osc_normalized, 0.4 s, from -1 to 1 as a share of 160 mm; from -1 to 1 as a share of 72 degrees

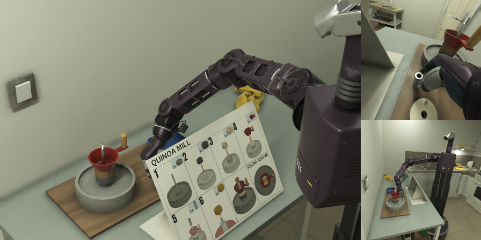R 383 -426 63, -14 42 -89, 95 31 0, 7, tips 13 27 104, 12 55 105, 6 38 53, -8 36 47, -18 35 43. Base. Camera 577 884 1175, -16 -81 -57, -98 19 1

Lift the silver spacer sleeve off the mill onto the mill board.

[0.013, -0.031, 0.064, 0.001, 0.000, -0.007, 0.52, -0.003, -0.098, 0.008, -0.007, 0.088, 0.008, 0.000, -0.005, 0.010, 0.000, -0.001, 0.007, -0.001, 0.001, 0.006, 0.000, 0.000, 0.000]
